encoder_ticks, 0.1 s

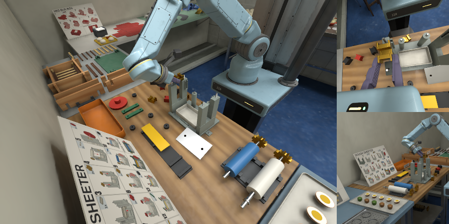R joints 22 45 24 90 -58 125 -36, 475 -68 193, -78 0 -63, 0 100 0, 27. Torso joints 541. Base. Camera 815 343 539, -41 -59 -70, -78 62 -6
2297,2559,2321,3070,1389,3471,1640,27,541,0,0,2048

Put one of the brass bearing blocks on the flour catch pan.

2297,2561,2320,3068,1389,3471,1640,0,541,0,0,2048
